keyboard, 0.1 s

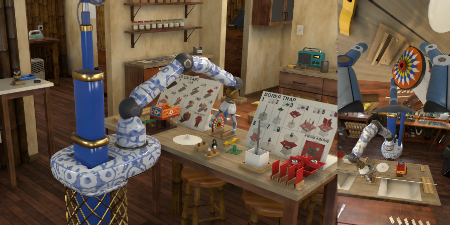R 299 693 2106, -19 96 18, -68 -26 68, 126, tips 0 -71 147, 61 35 147, -61 35 147. Base. Camera 751, 0 28 96, 100 -1 0

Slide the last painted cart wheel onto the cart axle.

> x7 thumb 0 5 0 index -4 -2 0 middle 5 -2 0
